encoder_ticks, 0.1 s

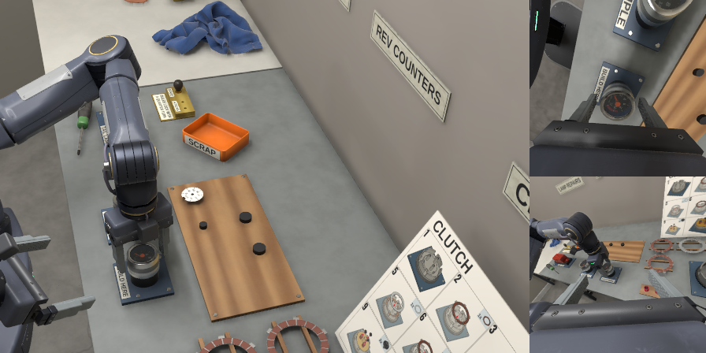R joints 11 -44 -10 142 37 52 111, 275 -190 248, 68 56 -48, 51 -83 -24, 110. L joints 15 67 75 106 107 -90 -162, 388 13 55, 0 0 -100, 92 40 0, 76. Torso joints 491. Camera 400 -949 1044, 16 75 -64, 98 -18 4
2174,1542,1932,3660,2469,2636,3316,110,2220,2809,2897,3259,3269,1025,208,76,491

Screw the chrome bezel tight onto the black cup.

2174,1542,1932,3660,2468,2636,3317,110,2219,2805,2901,3257,3275,1021,205,76,491
